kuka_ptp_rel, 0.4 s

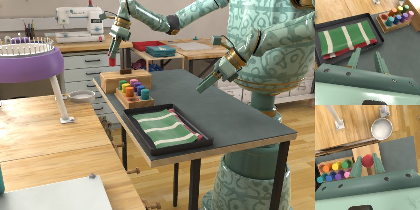R joints 53 29 -35 87 76 -116 67, 595 -255 150, 37 0 -93, 0 -100 0, 29. L joints 87 68 -117 136 32 -47 -103, 408 192 123, 58 -40 -71, -57 -82 -1, 39. Torso joints 413. Base. Camera 884 1049 427, -33 -87 -35, -94 35 1

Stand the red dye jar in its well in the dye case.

R: PTP_REL {A1 1.18, A2 -5.65, A3 -3.88, A4 0.97, A5 -1.33, A6 -3.21, A7 7.76}
R: GRIP(25.3)
